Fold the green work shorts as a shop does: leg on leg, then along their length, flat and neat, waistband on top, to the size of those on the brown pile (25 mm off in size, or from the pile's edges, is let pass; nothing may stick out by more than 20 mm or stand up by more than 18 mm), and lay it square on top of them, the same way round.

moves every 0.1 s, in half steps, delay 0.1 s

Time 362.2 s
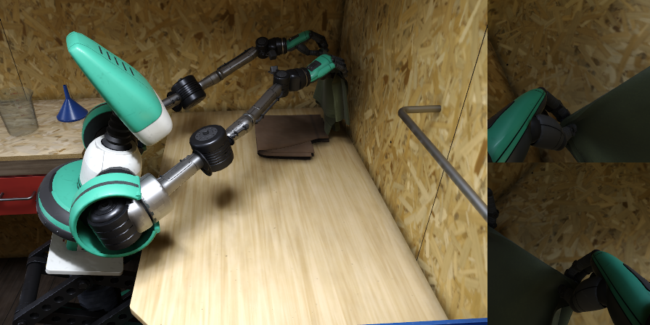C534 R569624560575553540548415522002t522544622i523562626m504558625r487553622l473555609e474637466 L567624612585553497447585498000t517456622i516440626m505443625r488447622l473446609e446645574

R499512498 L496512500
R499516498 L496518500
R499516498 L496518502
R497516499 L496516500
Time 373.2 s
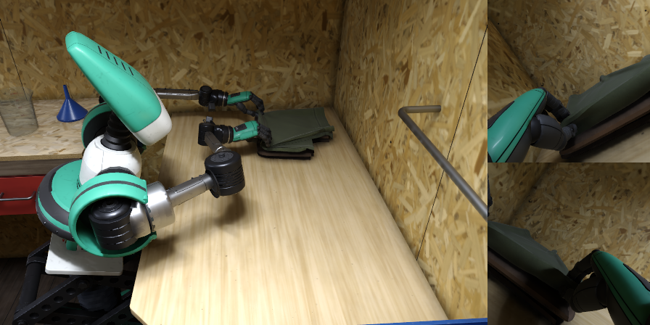C534 R510685557563574523572433518001t520544622i517562626m504558625r487553622l473555609e482651459 L508685609567574496426567497000t517456622i516440626m505442625r488447622l473446609e377654592

Ri502477491
R500500500t498522489i502479492m500492496r500501500 Lt502478489i504519493m500509496r500501500l500499500
Rt496507497i503487496m500496499r500504500l499504500 L499502503t500493497i504512496m500504498r500498500l500496500
R500498500t495493501i504496499m500501500r500507500l500507500 Lt498507501i503502499m499498500r500494499l499492500
Rt495491502i503498499m500502500r500506500 L500500500t496510502i501500499r500494499l500494500
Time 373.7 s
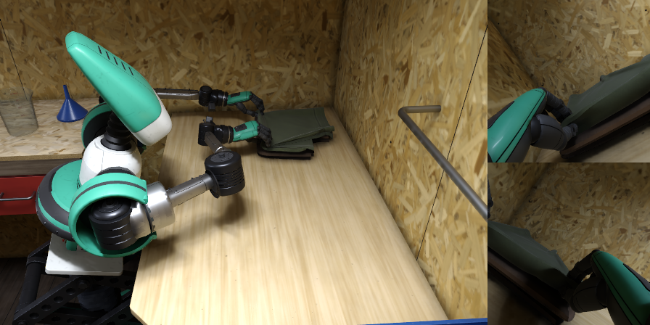C534 R510685557563574523572433518003t520543623i518562626m504559625r487554622l473556609e482651459 L508685609567574496426567497001t519457623i520440626m504442625r487446622l473445609e377654592

Rt495492501l500504500 Lt496509502m500498500r500495499l500495500
R498498501t496495501r500502500l500502500 Lt497507501i500499500m500498500r500497500
Rt497494500i501503500m500503500r500503500l500504500 Lt500504500i500497500m500496500r500496500l500496500
R499498498t498494500 L499498498t500504500i500497500m500497500
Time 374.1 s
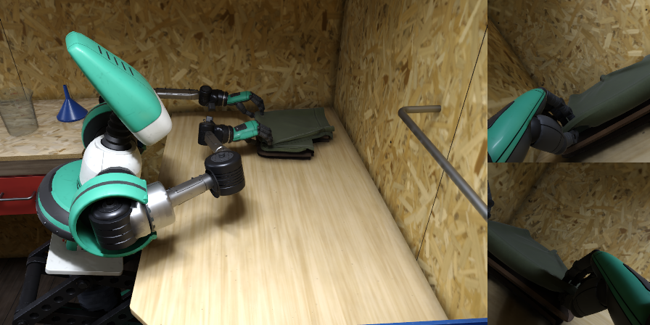C534 R510685557563574523572433518013t515533624i521560625m504561625r487560622l472562609e482651459 L508685609567574496426567496012t515467624i521439625m504440625r487439621l472438609e377654592

R500498500i500502500
Rt500495500i499502500m500501500r500502500l500502500 Lt500504500i500498500m500499500r500498500l500498500
Rt500494500i499503500m500503500r500504500l500503500 Lt500505500i500498500m500497500r500497500l500497500
R499498498t501494500 Lt501505500i500498500r500498500
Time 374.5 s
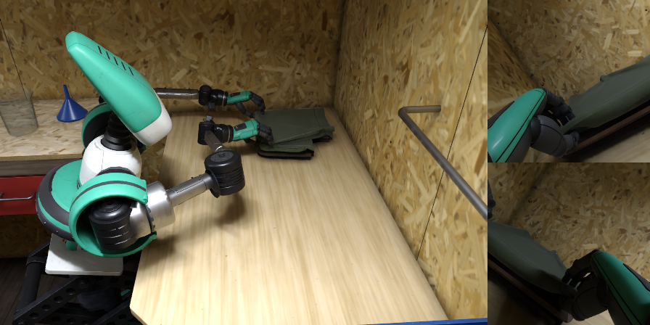C534 R510684557563574523572433518020t513529624i521563625m504563625r487563622l473566610e482651459 L508684609567574496425567497018t515470624i521436625m504437625r487436621l472434609e377654592

Lt501505500
Rt501494501i500503500m500503500r500503500l500503500 Lt501506501i500497500m500498500r500498500l500497500
L500498500t500507501i500497500m500497500r500497500l500497500
Rt501494501i500503500m500503500r500503500l500503500 Lt500508501i500497500r500497500l500497500
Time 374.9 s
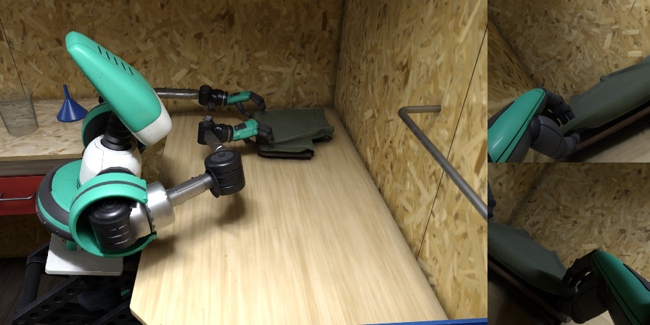C534 R510684557563574523572433518027t514525624i521566625m504567625r487567622l473569610e482651459 L507684609567574496425567497024t515472624i521434625m504433625r487433621l472431609e377654592

R498498501t501492500i500504500m500504500r500504500l500504500 L500498500t500510501i500496500m500496500r500496500l500496500
Lt500510501
hold
Rt500493500i500503500m500502500r500502500l500503500 Lt499507500i500498500m500498500r500498500l500498500
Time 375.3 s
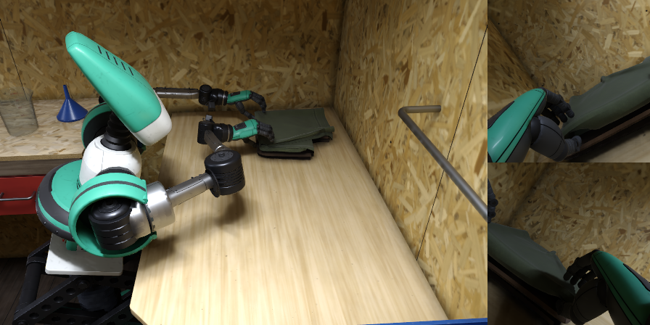C534 R510684557563574523572433518035t515521624i521571625m504571625r487572622l472573610e482650459 L507684609567574496425567496035t516479624i521429625m504429625r487429621l472427609e377654592

Rt500493501i500503500m500503500r500503500 L502496499t499502500i500497500m500497500r500497500l500497500
R500498500t500493501 Lt500498500
Rt500493501 Lt500496500
hold
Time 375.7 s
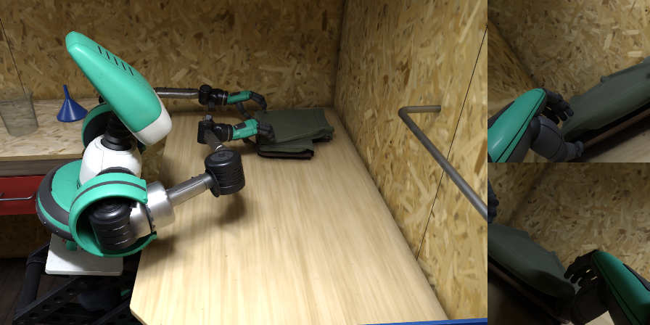C534 R510683557563574523572433518040t516519624i521574625m504574625r487575622l472576610e482650459 L508684609567575496425566497043t515484625i521426625m504426625r487426621l472424609e377654592

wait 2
Rt499495501 Lt500498499
hold
Rt499496500
Rt499496500
Ri500501500l500501500 Lt500501500i500499500m500499500r500499500l500499500
R496502500 L493498499
R491502500499500503500t499495500m500501500r501501500l500502500 L487498500499500503500t500502500r500499500l500499500
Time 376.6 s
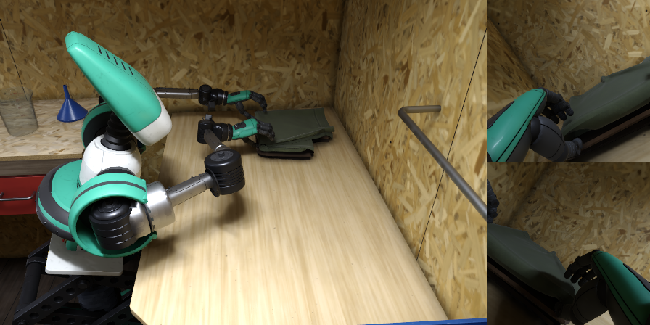C534 R510683557563574523572433518042t515518624i521575625m504575625r487575622l472577610e482650459 L507684609567574496425567497040t515480624i521425625m504425625r487425621l472423609e377654592

R484502499498500505500 L485500501500500504500
R484502499t499494500i500501500m500501500 L484500499501500506500i500499500m500499500r500499500l500499500
R484502499497500504500 L484500499501500506500
R484500499498500505500i500501500m500501500r500501500l500501500 L484500499500500504500t500501501i500499500m500499500r500499500l500498500
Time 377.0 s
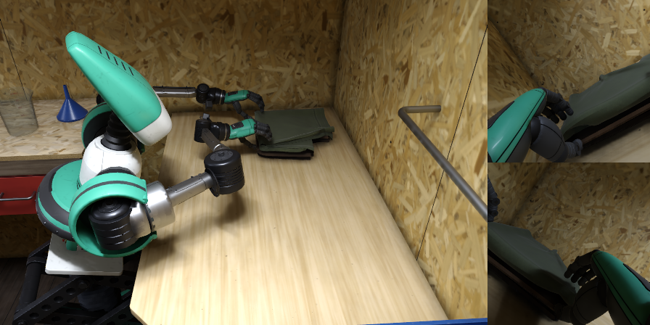C534 R507684557561576522574435518045t515516624i521575625m504576626r488576622l472578610e482650459 L505684609565576496424565497042t515482624i521425625m504425625r487424621l472422609e374653592

R484496499t500502500i500501500 L484500499500500504500r500499500
R484496499500500504500t501502500i500502500m500502500r500502500l500502500 L484498499498500505500t500502500i500498500m500498500r500498500l500498500
R486492498497498508500t501502500 L485492496499500507500
R488486499496494511500t501500500i500502500m500502500r500503500l500502500 L488484497499500512500
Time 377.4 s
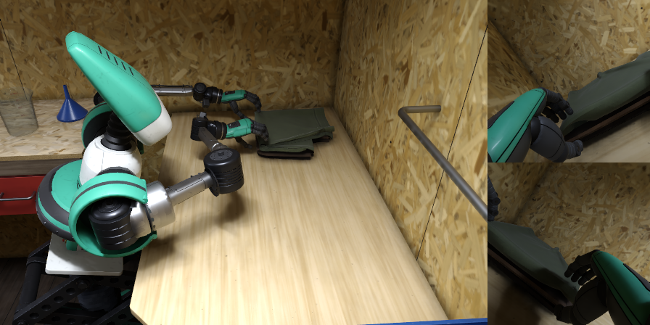C534 R503683556558579522577438519048t515515624i521577625m504577626r488578622l472580610e482650460 L501684609562579496421561496046t515484624i521423625m504423625r487422621l472420609e372652591

R490480498497492512500 L489480496500500513500t500502500i500498500m500498500r500498500l501498500
R489478496497492512500t500499500i500502500m500502500l500502500 L488480499500500513500
R488478497495492513500t500498500i500502500r500502500 L488478497500500513500t500502500i500498500m500498500r500498500l500498500
R488478499495492513500t500499500r500501500 L488478499500500513500
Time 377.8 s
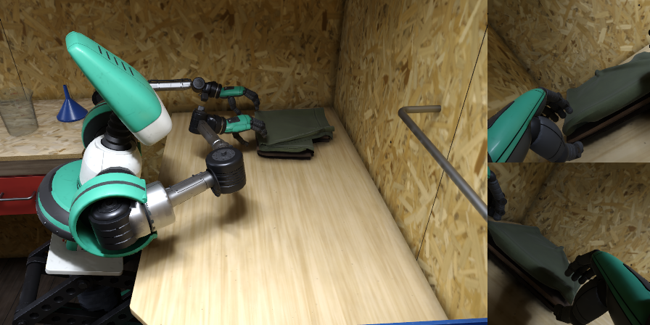C534 R501680556550584522580446524050t515514624i521579625m504579626r488580622l472582610e483648458 L498680608554584496416554496050t515485624i521421625m504421625r487420621l473418609e371650590

R488478499497490512500t500498500i500502500m500502500r500502500l500502500e506476488 L488478497500500513500t500503500i500498500m500498500r500498500l500498500
R489478496497490512500t500499500i500501500e506470486 L488478499500500513500t500502500l500499500
R493476486494490512500t500498500i500502500m500502500r500502500l500502500e511474477 L491474495498498514500t500502500i500498500m500498500r500497500l500498500
R497478475493486508500e518476465 L497468490499496516500r500499500l500499500
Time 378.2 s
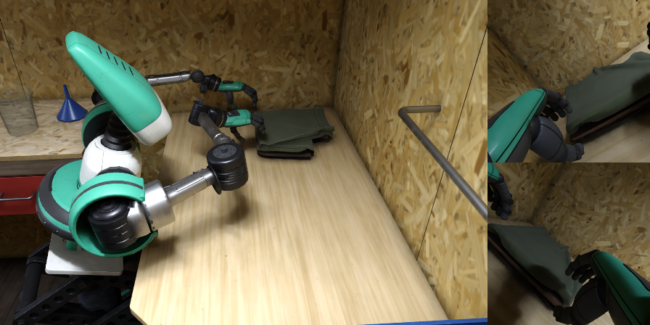C534 R498676555540589523583454531054t515512624i521581625m504581626r488582622l472584610e485644455 L495676608546589496411546496054t515488624i522419625m504419625r487418621l472416609e370648590

R502478468493484508500t500498500i500502500m500502500r500502500l501502500e521474457 L499464489502496517500t500502500i499498500m500498500r500498500l500498500
R503480465493484508500l501501500 L499464489502496517500l500499500
R503478465493484508500t500498500i500502500m501502500r500502500l500501500e518476454 L499462489501494515500t500502500i500498500m500498500r500498500l500498500
R501478466492484506500i500501500e513468454 L499462489501494515500l500499500
